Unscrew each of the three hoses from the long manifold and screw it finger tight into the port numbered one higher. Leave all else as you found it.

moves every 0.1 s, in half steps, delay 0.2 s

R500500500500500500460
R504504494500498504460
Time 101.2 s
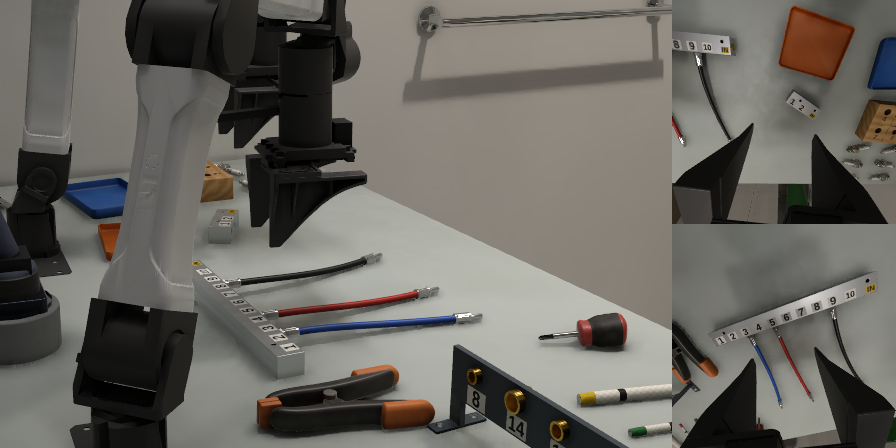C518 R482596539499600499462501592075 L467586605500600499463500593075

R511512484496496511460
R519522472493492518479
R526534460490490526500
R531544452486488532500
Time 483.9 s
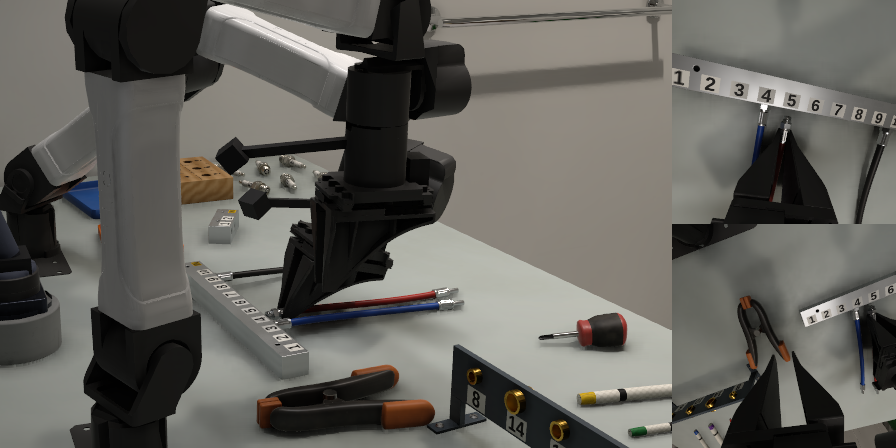C518 R498595496497600500463499593021 L486618536471595489450495586010

L498502512
L495498519
L490496526
L488490529
L490484526500500496500
L494482516
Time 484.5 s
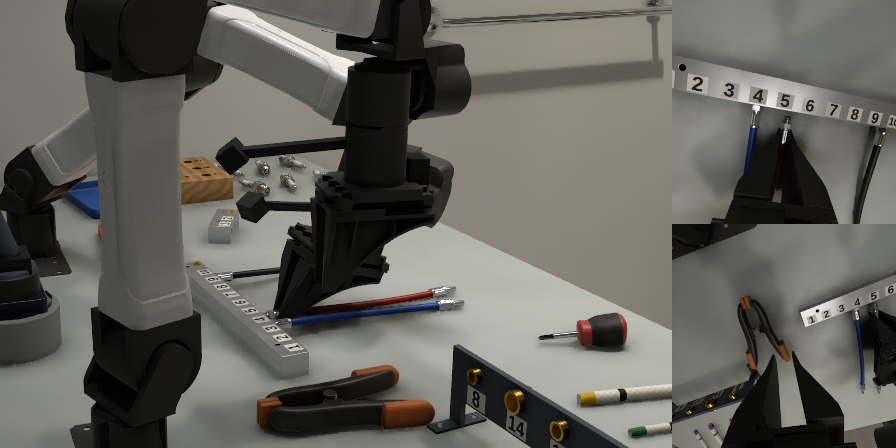C518 R498595496497600500463499593021 L485619539469595491450492586010

L495484509
L498490505
hold
hold
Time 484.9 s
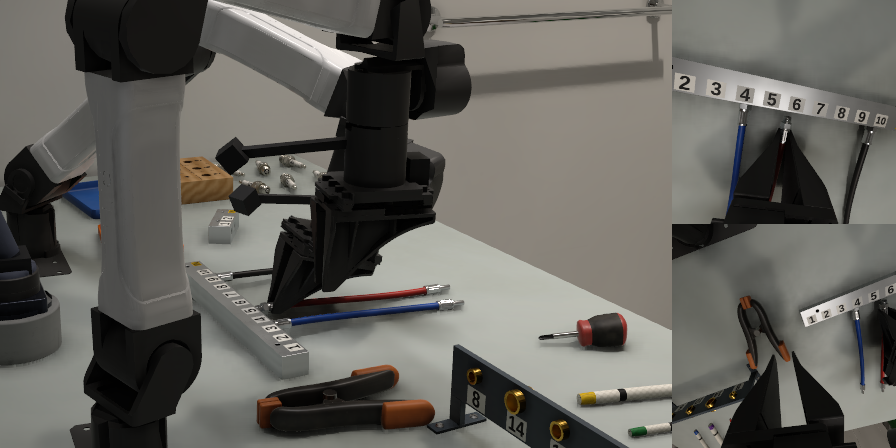C518 R498595496497600500463499593021 L483618541470595491450493586010

hold
hold
L498490505499500498507
L493490505
L492490506
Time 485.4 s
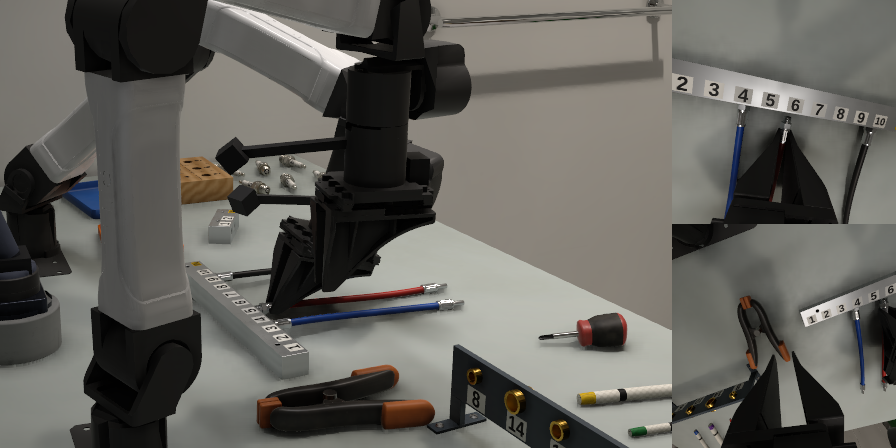C518 R498595496497600500463499593021 L483618541470595491450493586010

L493490505499500498500
hold
L499490503499500498500
hold
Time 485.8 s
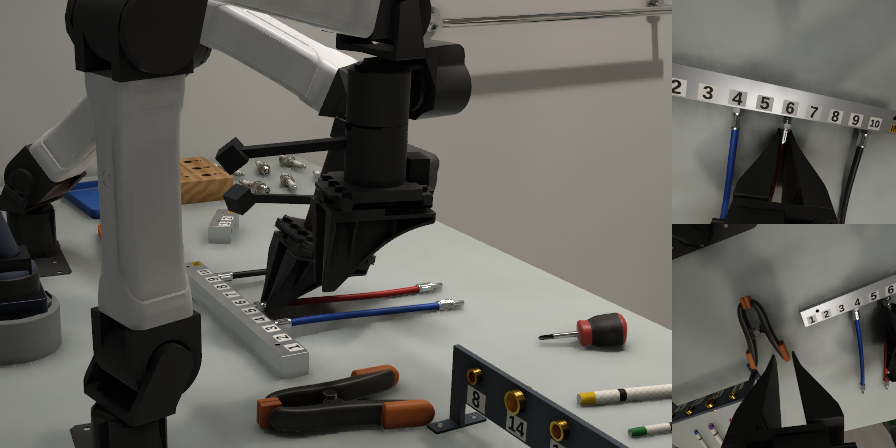C518 R498595496497600500463499593021 L481618542469595491450492586010

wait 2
L497490497499502498500
L495490493
L495490493499502498500
L495490493
L495490493
L496490495499502498500
hold
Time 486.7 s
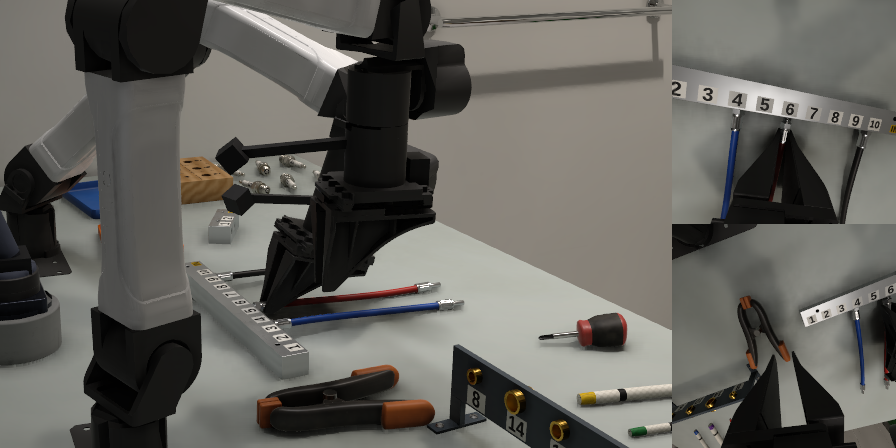C518 R498595496497600500463499593021 L481618541469595491451492587011

hold
hold
hold
hold
L494492496
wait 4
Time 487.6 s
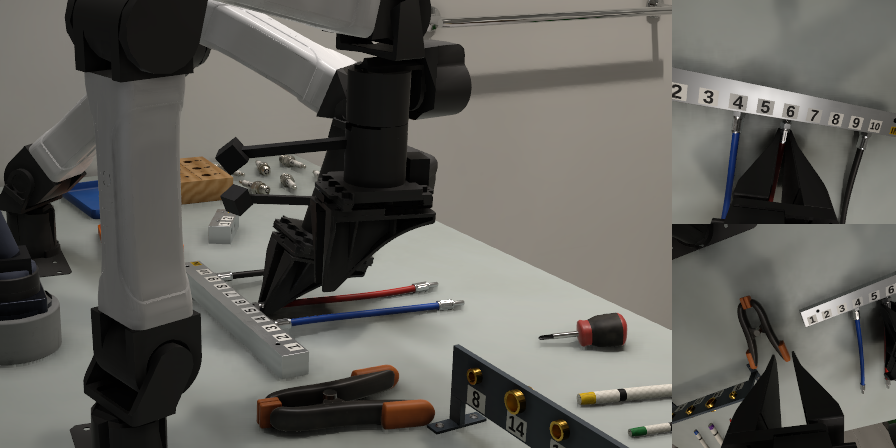C518 R498595496497600500463499593021 L480618541469595491451492587011

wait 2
L498490494491500493500
L499490492480500489500
L499490492458500479500
L496488491436500469500
L496486491422500460500
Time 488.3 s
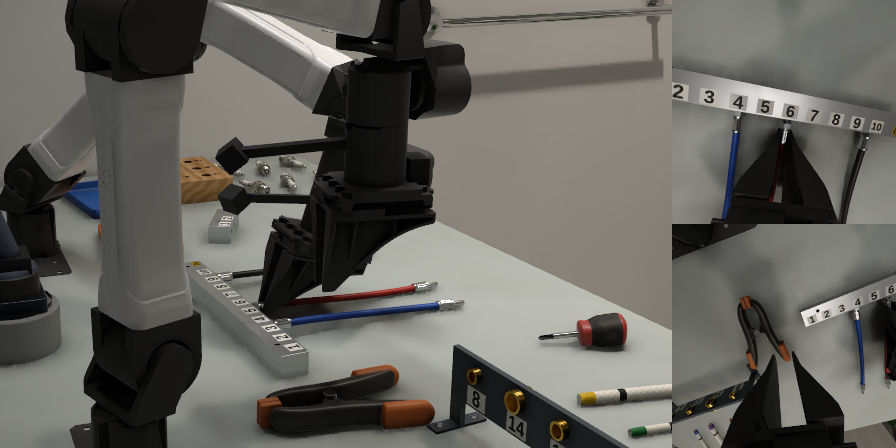C518 R498595496497600500463499593021 L481618541472595489450496587011

L496486491416500456500
L497484493416500456500
L498482496418500457500
L500480500436502467500
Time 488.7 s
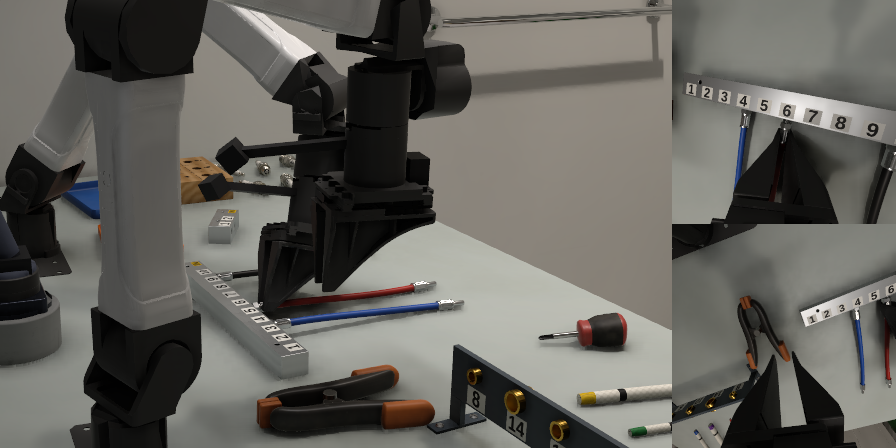C518 R498595496497600500463499593021 L481618541492588453453539580011

L500482500457502477500
L503482501477502486500
hold
L502484499491500495500
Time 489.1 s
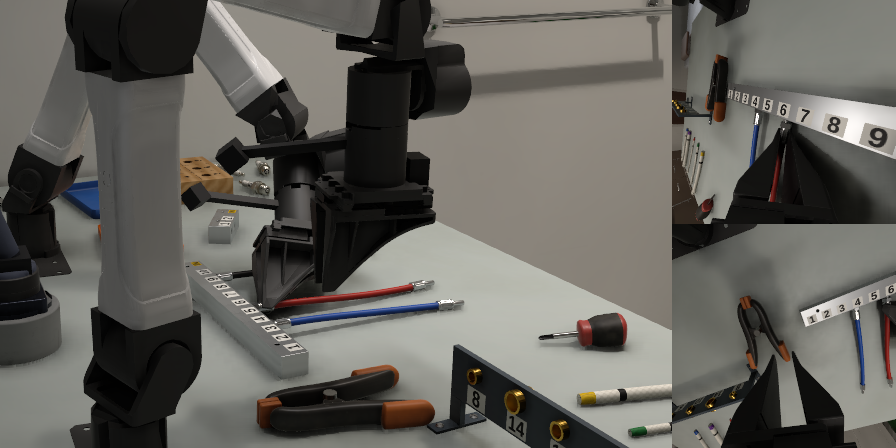C518 R498595496497600500463499593021 L481617541507564424465573558010

hold
hold
L497484497494500496490
L494486496496500495510
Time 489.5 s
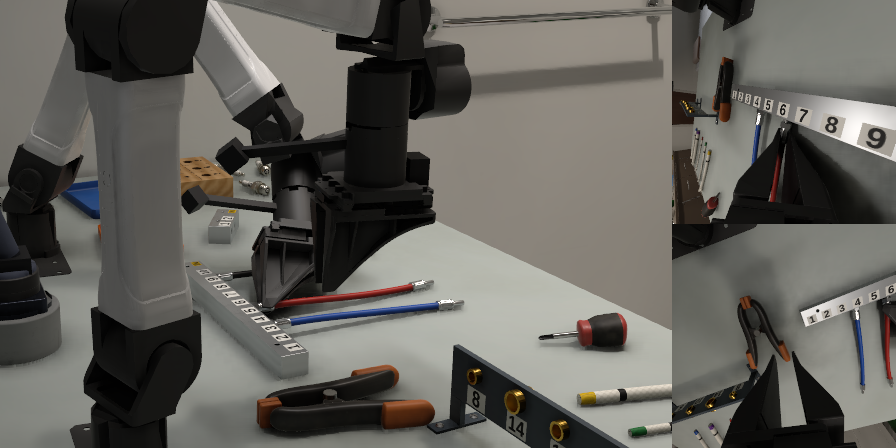C518 R498595496497600500463499593021 L481617541508561422466576556010

L494488496500500500509
L496492495509498507500
L498498496535498522500
L500500496562500532500
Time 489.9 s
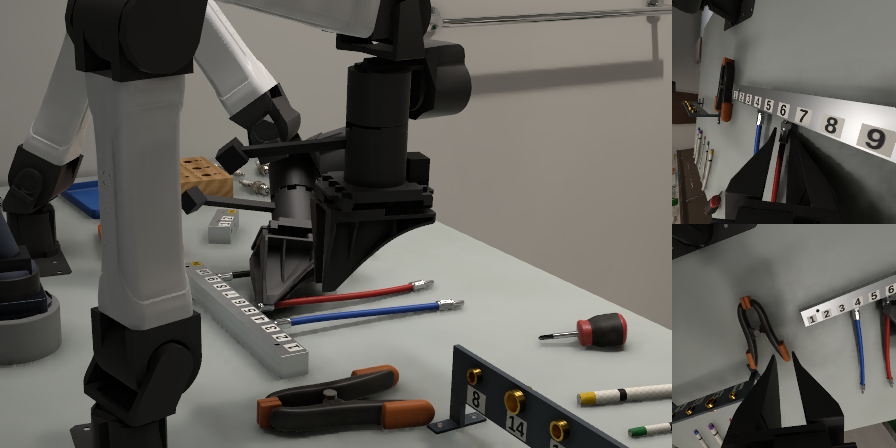C518 R498595496497600500463499593021 L481617540509561421467576556020

L501502497582502543500
L498508501589502551500
L495510504590502553500
L495504504587502550500
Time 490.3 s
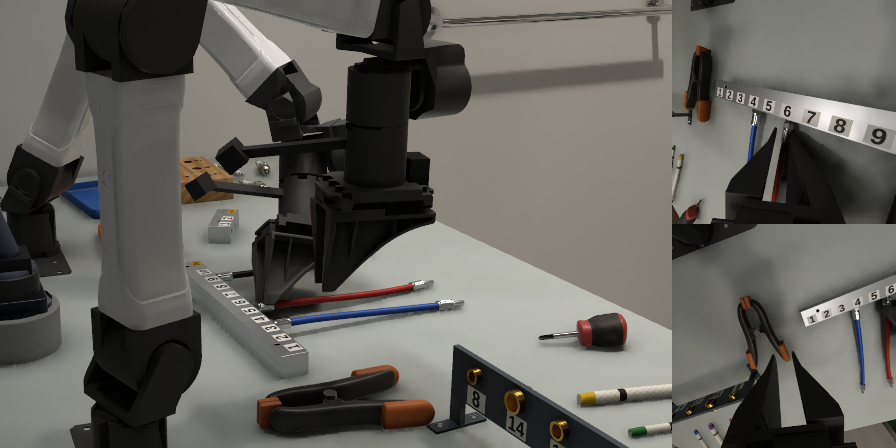C518 R498595496497600500463499593021 L481616540498582442456551574019

L494504502566502537500
L496508502543502525487
hold
hold
